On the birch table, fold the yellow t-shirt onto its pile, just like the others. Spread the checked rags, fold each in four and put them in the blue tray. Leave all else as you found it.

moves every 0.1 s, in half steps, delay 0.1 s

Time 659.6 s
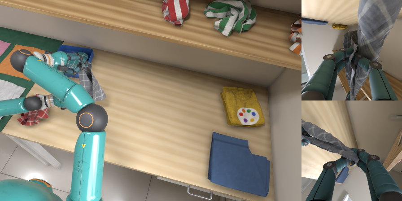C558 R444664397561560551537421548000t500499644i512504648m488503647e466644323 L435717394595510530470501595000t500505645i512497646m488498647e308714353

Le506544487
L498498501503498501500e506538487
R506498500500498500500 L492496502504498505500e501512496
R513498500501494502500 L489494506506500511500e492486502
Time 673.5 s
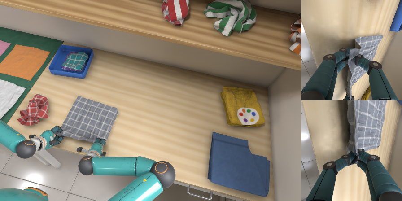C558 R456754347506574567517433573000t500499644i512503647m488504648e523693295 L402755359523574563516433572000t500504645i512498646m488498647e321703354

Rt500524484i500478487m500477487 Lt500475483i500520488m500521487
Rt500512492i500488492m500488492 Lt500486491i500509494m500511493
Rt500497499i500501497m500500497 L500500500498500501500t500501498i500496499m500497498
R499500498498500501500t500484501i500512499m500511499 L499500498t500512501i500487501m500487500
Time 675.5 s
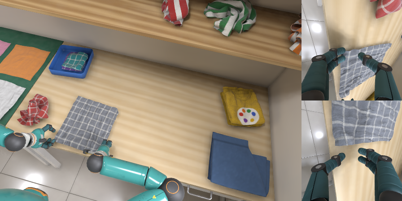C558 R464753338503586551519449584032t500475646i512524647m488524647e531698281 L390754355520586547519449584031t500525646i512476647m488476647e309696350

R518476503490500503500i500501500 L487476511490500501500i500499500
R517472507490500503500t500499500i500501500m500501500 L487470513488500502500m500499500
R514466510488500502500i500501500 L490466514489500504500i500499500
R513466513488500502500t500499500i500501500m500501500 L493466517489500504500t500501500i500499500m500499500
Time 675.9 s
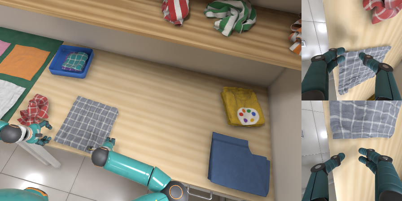C558 R468747339501590543520458588034t500474646i512525647m488525647e533691278 L387748357518590539520458588034t500526646i512475647m488475647e303688347

R509470514488500502500m500501500 L499470517488500502500
R507476515488500502500t500499500i500501500m500501500 L503474516488500502500t500501500i500499500m500499500
R504478520487500504500 L506476519486500502500
R504480524487500504500 L507480523486500502500t500501500i500499500m500499500
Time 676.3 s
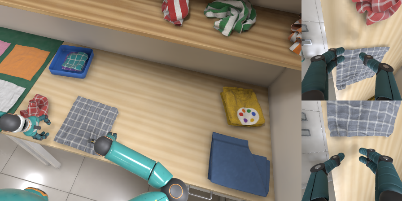C558 R469741342499594535521467592036t500473646i512526647m488526647e532688280 L387742360516594530521467592036t500527646i512474647m488474647e303684347

R500482527487500504500 L510482524486500502500
R501484529487500504500t500499500i500501500m500501500 L512482525486500502500
R502486531487498504500 L516482529487500500500
R500486534487498504500 L518484530487500500500t500501500i500499500m500499500
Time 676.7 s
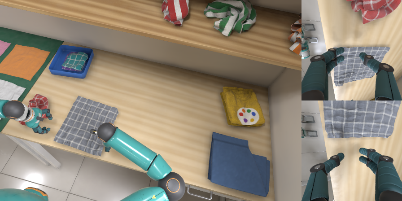C558 R470737348495597525521477595037t500472646i512527647m488527647e529687285 L390738366515597520521477595037t500528646i512474647m488474647e306683349

R499486536489500504500 L518486530486500502500
R499488536489500504500t500499500i500501500m500501500 L521488531486500502500
R499492536487500504500 L521488531487500500500
R499492536489500504500 L521490531489500499500
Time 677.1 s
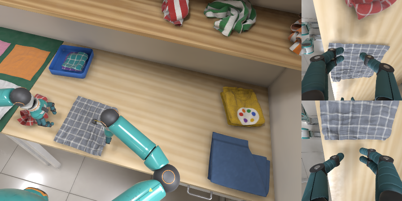C558 R469735355492599515522487597039t500472646i512527647m488527647e525688293 L394735372514599510521487597039t500529646i512473647m488473647e313683351

R496492535491500505500 L522492529489500499500
R496494533491500505500 L521492527490500501500
R496496533490500503500 L521494527490500501500
R495496531490500503500 L521496525492500501500
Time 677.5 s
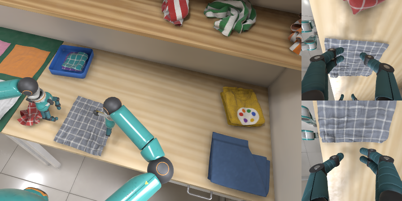C558 R469733362488599508522495597039t500471646i512528647m488528647e519689299 L399733378514599502521495598039t500529646i512473647m488473647e320684354

R496498527492500502500 L517496522492500501500
R496498520494500502500 L514496517494500500500e525494507
hold
hold
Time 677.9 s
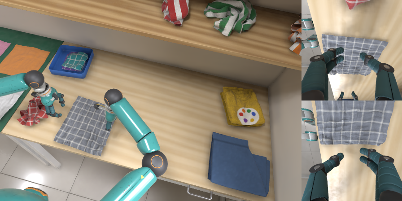C558 R468733367487599503522500598039t500471646i512528647m488528647e516689303 L402733381513599497521500598039t500529646i512473647m488473647e324683355

hold
L500500500
R499502503 L503504501500502500500
R492510502499502498500e497496503 L504512501501504502500
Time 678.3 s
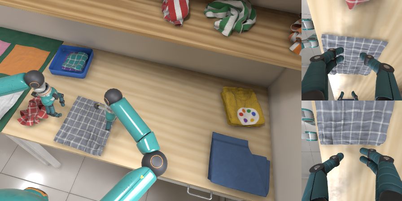C558 R468733367487599503522500598039t500471646i512528647m488528647e516689304 L402733381514599497522500598039t500529646i512473647m488473647e325683355

R484518503498504494500 L509520501502504506500
R478524503498506492500 L511528503501506508500
R473530502498508492500 L512532505501508510500
R473534502499508490500 L513538502503508510500
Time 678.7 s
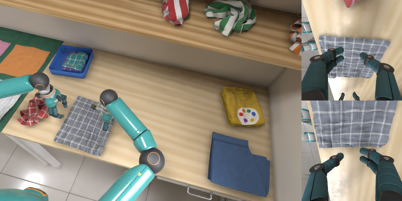C558 R464738367492600502526500597039t500471646i512528647m488528647e512690307 L404739382508600497527501596039t500529646i512473647m488473647e330686357

R475536502499508490500 L513538502503508510500
R478536503498508492500 L511540503502508508500
R480536502498506494500 L511540501502506508500
R484536501498504494500 L509538501502504506500
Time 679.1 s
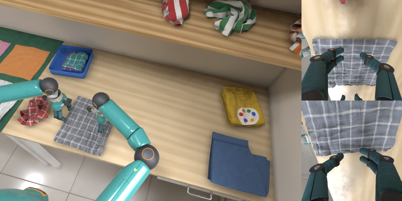C558 R459746368498600501531500595039t500471646i512528647m488528647e508693311 L407747383502600499532501595039t500529646i512473647m488473647e335689358

R490534501 L504536501
R496532501 L502532499
R498530501 L502528499
R499526498 L500526500e504506501
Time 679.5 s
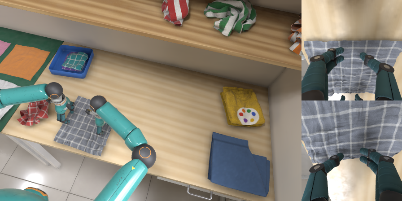C558 R458753368500600500532500595039t500471646i512528647m488528647e506697312 L407754382500600499533501595039t500529646i512473647m488473647e337693358

R499522498 L498522501
R500518500 L500516500
R500514500 L500514500
R500506500
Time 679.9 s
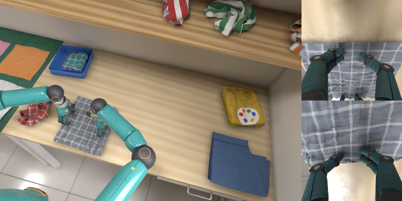C558 R457757368500600500532500595039t500471646i512528647m488528647e506699311 L407758383500600499533501595039t500529646i512473647m488473647e337694358

hold
hold
R500500500
R500504500 L500504500
R500506500 L500506500
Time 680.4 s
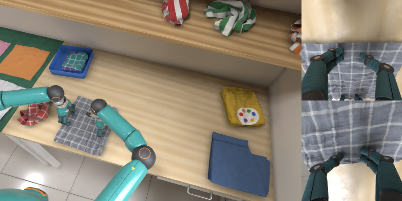C558 R457758368500600500532500595039t500471646i512528647m488528647e506699311 L407759383500600499533501595039t500529646i512473647m488473647e337694358

R500506500 L500508500
R500506500 L500506500
R500508500 L500506500
R500508500500502500500 L500508500
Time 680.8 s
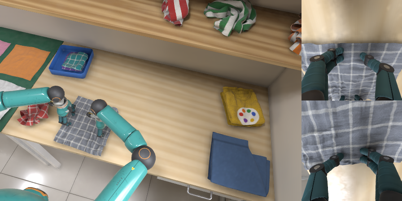C558 R457758368500600501532499595039t500471646i512527647m488527646e506699311 L407760383500600499532501595039t500529646i512473647m488473647e337695358

R500510500 Li500499500
hold
R500508500 Lm500499500
Ri500501500
hold
Rm500501501
Rt500500499 Lm500499500
hold
Ri500501500 Li500499501
Rm500502501
Li500498501m500499500
R499506498502500499500i500501500
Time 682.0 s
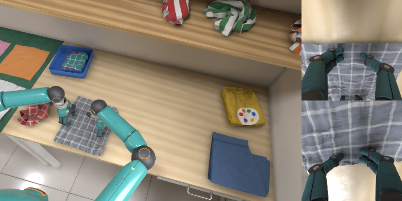C558 R457759368500600501533499594039t500471645i512527646m488527646e506700311 L407760383500600499532501595039t500529646i512473646m488473647e337695358

Rt500500501m500502502
R502508499
Rm500502501
Rm500503501 L500508500
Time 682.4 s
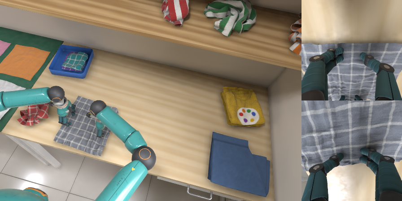C558 R457759368500600503533497594039t500471646i512528646m488527647e506699311 L407760383500600499532501595039t500529646i512473646m488472647e337695358

Ri500499500 Lm500501500
Lm500501500
Lm500501500
Lm500499500
Rm500504501 Lt500501500
L500508500498500501500
hold
R500508500 L500508500498500501500
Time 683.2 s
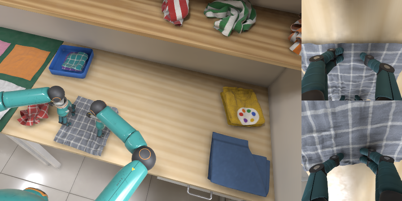C558 R457759368500600503533497594039t500471646i512527646m488527647e506699311 L407760383500600499533501595039t500529645i512473646m488472647e337695358

Lt500501500i500497501
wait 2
Rt500501500m500501500 Lt500499500i500500501m500501500
Rt500506498i500496499m500496499 L500506500t500495499i500504499m500504499
Rt500510498i500493499m500493499 Lt500491498i500507498m500507498
Rt500511497i500492498m500491498 L500508500t500490497i500508498m500508498
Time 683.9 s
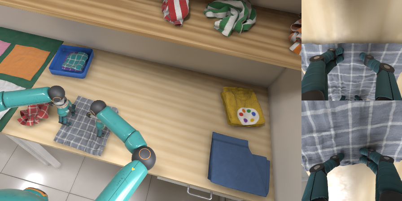C558 R457759368500600503533497594034t500474645i512525646m488526646e506700311 L407760383500600498533502595035t500526645i512474646m488474646e337695358

Rt500511497i500491498m500490498 Lt500490498i500508499m500508499
R501506497t500507498 Lt500494500
R499506498t500492503i500505502m500505502 Lt500499501i500503501m500502501
R500506500500500500500m500509503 L500506500
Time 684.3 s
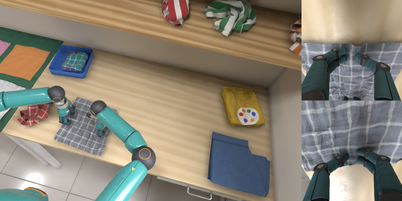C558 R457759368500600503533497594016t500484643i512517644m488516644e506700311 L407760383500600498533502595017t500516643i512482645m488482645e337695358

R500500500t500490503m500511504 L500500500t500501501i500501501m500501501
Rt500492502i500506502m500510503 Lt500500501i500501501
Rt500493502i500503501 L501502502t500499500i500501500m500501500
Ri500501500m500508502 Lt500498500i500502500m500502500
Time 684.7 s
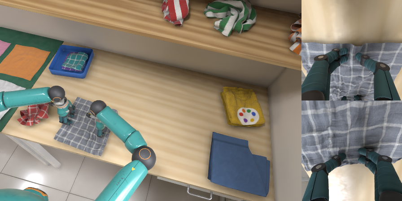C558 R457759368501600503533497594031t500475645i512524647m488524647e506700311 L407760383500600498533502595016t500516644i512484645m488483646e337695358

Rt500495501
Rt500501500i500498499m500501500 Lt500497499i500503499m500503499
Rt500506499i500495499m500496499 L500506500i500503500
R503508501t500511497i500491498m500492498 Lt500499500i500501500m500501500
Rt500512496i500491498m500490498 L500506500t500501501i500500501
R500506500t500507498m500493499 Lt500502501i500499501m500499501
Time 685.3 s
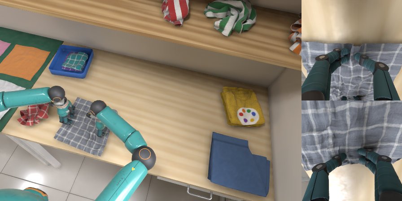C558 R458759368501600503533497594019t500483644i512518645m488519645e506700311 L407760382500600498532502595011t500514643i512487645m488486645e337695357

Rt500501500i500498500m500497500 Lt500502501i500498501
R500506500t500490503i500507502m500508502 Lm500498501
R500508500t500490503m500510503 Lt500503501
R500500500t500491503i500508502m500511503 L500500500
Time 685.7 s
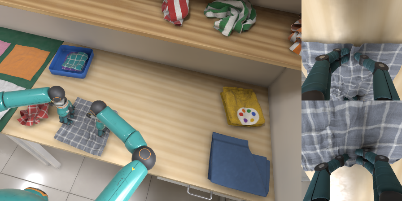C558 R457759368501600503533497594016t500483643i512517645m488516645e506700311 L407760382500600498533502595012t500514644i512486645m488486645e337695358

Rt500493503i500507502m500509503
Rt500494502i500504501m500508502 L501502502i500498501
Ri500501500m500507502
Rt500495501
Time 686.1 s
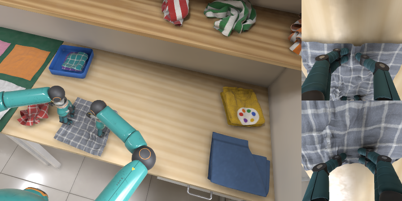C558 R457759368500600503533497594028t500477645i512523647m488523647e506700311 L407760383500600498533502595015t500516644i512485645m488484646e337695358

R501506502t500501500i500498500m500501501 Lt500498500i500501500m500501500
Rt500507498i500495499m500495499 L500504500t500495499i500503500m500504499
R500508500t500512496i500491497m500492497 L500506500t500495498i500504499
Rt500513496i500491497m500490497 Lt500496499i500503500
Rt500507498i500494499m500494499 L500506500t500499500i500501500m500501500
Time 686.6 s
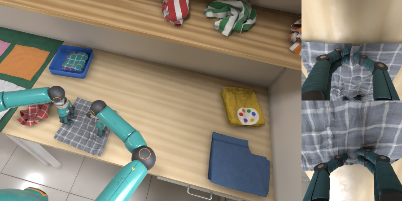C558 R457759369501600503533497594011t500488642i512515644m488515644e506700311 L407760382500600498533502595007t500512643i512488645m488488645e337695357

R500504500t500501501i500499501m500499501 Lt500502501i500499501m500499501
R500504500t500497502 L501506502
R500506500 L501508502t500503501i500498501
R500508500t500497502i500502501m500502502 Lm500498501
Lt500503501i500498501
Rt500496502m500503502 L500506500
Rt500495502i500503501m500504502 Li500497501m500498501
R500508500t500493502i500504501m500505502 Lt500503502i500496502
Rt500492502 Lm500497502
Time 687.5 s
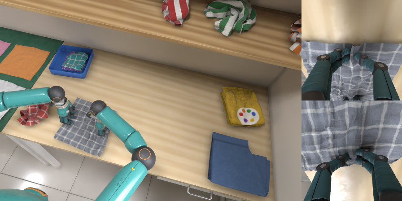C558 R457759369501600503533497594009t500488643i512514645m488513645e506700311 L407760382500600498533502595009t500514644i512488645m488487645e337695358

Rt500492502i500504501m500506502 Lt500503502i500496502
R502506499t500492502i500503501m500506502 Lt500504502i500496502
Rt500498501i500501501m500503501 Lt500500501i500499501m500500501
Rt500503500i500498500m500499500 Lt500497499i500502500m500502499
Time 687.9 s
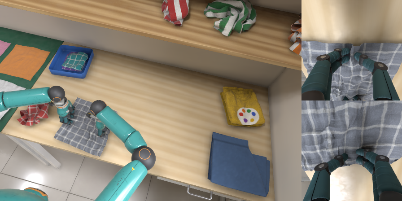C558 R457759368500600503533497594017t500483644i512518646m488516645e506700311 L407760382500600498533502595010t500514645i512487646m488487646e337695358

R500508500t500508498i500494498m500495499 Lt500496499m500503499
Rt500511496i500492497m500492498 Lt500497499
Rt500512495i500490497m500490497 Lt500496498i500503499m500503499
Rt500508497i500493498m500493498 Lt500497499
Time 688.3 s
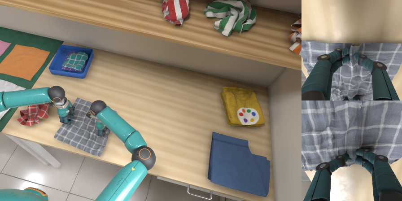C558 R457759368501600503533497594002t500491642i512512644m488510644e506700311 L407760382500600498532502595005t500511644i512489645m488489645e337695358

Rt500503500i500497500m500497500
R500506500t500499501i500500501m500500501
Rt500498502i500501501m500501501
Rt500497502i500502501m500502502 Lt500499500i500501501m500501500
Rt500497502 Lt500496499i500503500m500503500
R500508500t500495502i500503502m500503502 L499508503t500493497i500505498m500506498
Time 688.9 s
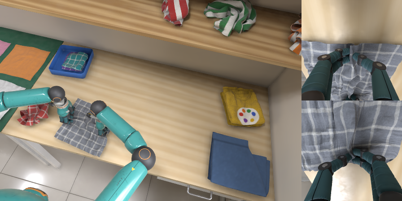C558 R457759369501600503533497594000t500493642i512509644m488508644e506700311 L407760382500600498532502595002t500510644i512490645m488490645e337695357

Rt500496502i500503502m500505502 Lt500489495i500508497m500509497
Rt500500501i500500501m500502501
R502508499t500504499i500498499m500499500 L500506500
Rt500504499i500497499m500498500 Lt500492496i500507498m500505498
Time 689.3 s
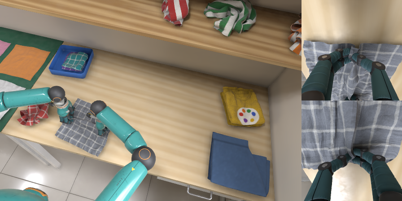C558 R457759369500600503533497594000t500494643i512509644m488508644e506700311 L407760382500600498532502595000t500508643i512491644m488494644e337695358

Rt500508497i500494498m500494499 Lt500485493i500512496m500510496
R500506500t500509496i500492498m500493498 Lt500478487i500518492m500516492
Rt500516492i500487495m500488495 Lt500477486i500519491m500517491
Rt500522487i500482492m500483492
R502508499t500522486i500482491m500482491 L498508501
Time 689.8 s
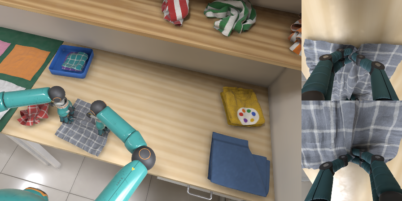C558 R457759369501600503533497594000t500495643i512507644m488507644e506700311 L407760382500600498532502595000t500506643i512494644m488495644e337695358

hold
Rt500522486
hold
L498506501
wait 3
R502500499 L498500501
R502492499497500499500 L498492501
R501482502 L501484502
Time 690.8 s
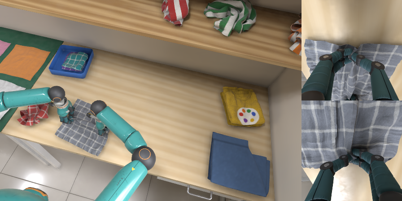C558 R457759368501600502533498594000t500496642i512506644m488505644e506700311 L407760382500600498533502595000t500506643i512494644m488495644e337695358

R501476502498500501500 L501476502
R502472499m500483492 L500472500
R500470500498500501500 L500470500
R500468500498498501500 L500470500502500499500
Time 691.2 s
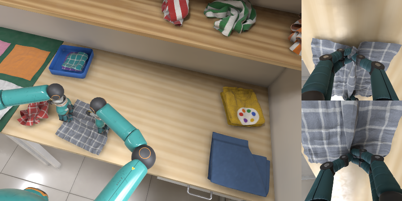C558 R457753368500600501533499594000t500496642i512506644m488505644e506697312 L407754383500600498533502595000t500506643i512494644m488495644e337693358

R501466502i500482491 L500468500
R501464502 L500464500503498501500
R501464502499498498500 L500462500
R503462503502498499500 L501462502504498499500
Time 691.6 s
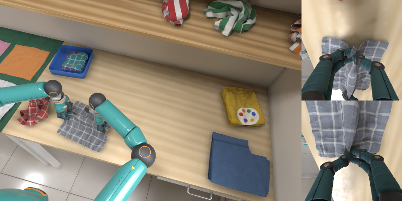C558 R458745369500600500532500595000t500496642i512506644m488505644e506693312 L407746383500600500532500595000t500506643i512494644m488495644e337689358

R505458509506496500500 L502460506505498496500
R509456514512496498500 L506456511509496495500
R511456520516494499500 L507454515513494494500e493472498
R512458524516494499500 L507458517514494491500e489474497
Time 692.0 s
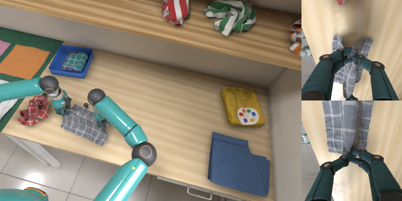C558 R459735372501600508529492595000t500496642i512506644m488505644e507689311 L409737385503600507529493595000t500506643i512494644m488495644e336684357

R510464526516494499500e510478491 L508460518516496491500
R509468527517494501500 L507466521516496491500
R509472529517496501500 L505470523514496491500
R509480529515496500500 L505480523512496492500
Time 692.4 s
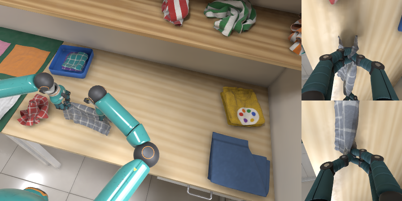C558 R461728378500598521525480595000t500496642i512506644m488504644e509685310 L410729389510598518525480595000t500506643i512494644m488495644e333680357

R507480529514496498500 L507480527511498494500
R508484531512496498500 L505482528511498496500
R506486532511498501500 L505484530511498494500
R506488532511498501500 L505488530509498495500
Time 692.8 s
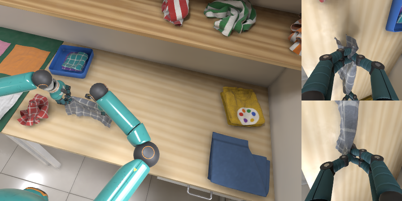C558 R463724384500596529522471593000t500496642i512506644m488504644e508684310 L412725396513596526522471593000t500506642i512494644m488495644e333679357

R505490530510498499500 L505490530510498497500
R507494527510498499500 L507492527510500497500
R507496527508498499500 L506494525508500498500
R505498523506498500500 L505496522506500498500
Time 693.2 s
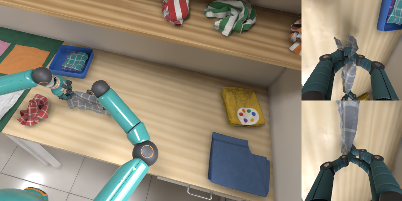C558 R464723391500593536521465591000t500496642i512506644m488504644e507685311 L413724402515594532521465591000t500506642i512494644m488495644e335679357

R506498519 L504498518505500496500
R503498510504500499500 L501500510
hold
R500500500
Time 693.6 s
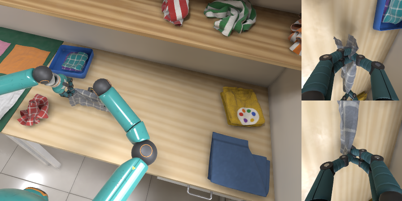C558 R465722393500592538520463591000t500496642i512506644m488504644e506685312 L414723404517593534520463591000t500506642i512494644m488495644e335679357

L500500500
hold
hold
hold
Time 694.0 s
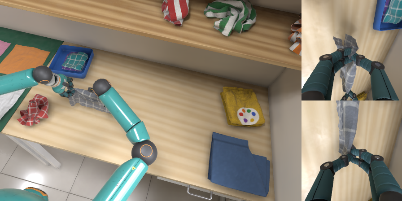C558 R465722394500592538520462590000t500496642i512506644m488504644e506685312 L414723404517593534520463591000t500506642i512494644m488495644e335679357

hold
hold
hold
hold
